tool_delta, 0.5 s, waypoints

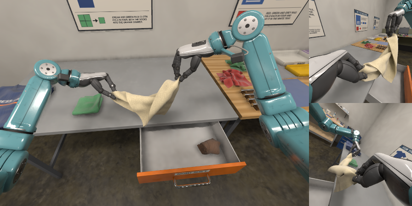R 85 269 396, -27 96 0, -92 -26 31, 0, tips 20 34 124, 22 50 126, 5 44 124. L -163 362 398, 62 74 -27, -50 10 -86, 0, tips 16 -37 125, 22 -50 126, 4 -44 124. Base. Head -6 46. Camera 1407, 0 72 70, 100 0 0

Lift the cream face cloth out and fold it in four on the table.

R493494604494514529500t500540479i495472484m500491494 L561485402532466492500t504459477i496527485m502511492 E500500
